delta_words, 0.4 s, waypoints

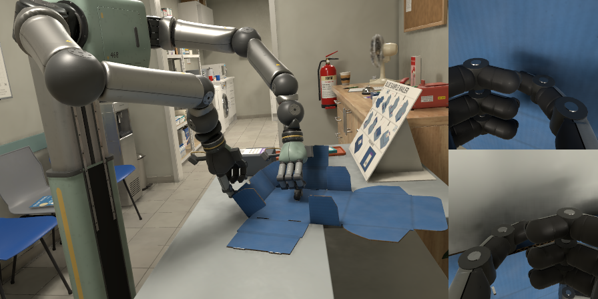R -5 341 972, 26 93 25, 35 -33 88, 0, tips 0 0 145, 23 11 108, 0 11 108, -23 11 108. L 163 376 995, -5 93 -37, 43 35 83, 0, tips 0 0 144, 23 -12 108, 0 -11 108, -23 -11 108. Base. Camera 393, -2 22 97, 99 10 0

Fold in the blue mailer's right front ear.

R right 37 up 10 near 12 tipaway 0t500500501i500500501m500500500r500499501 L right 1 down 11 away 6 tipaway 1 open 18t500524508i500500500m500500500r500500501 B500500500
